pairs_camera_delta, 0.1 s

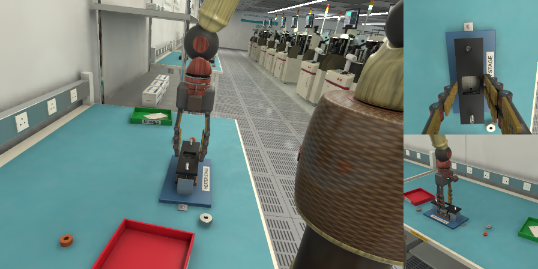R -32 44 711, -11 92 38, 99 12 2, 52. Camera 1257, 11 -92 -38

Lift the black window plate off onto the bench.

position x=+3 y=-20 z=-8 grip=-6
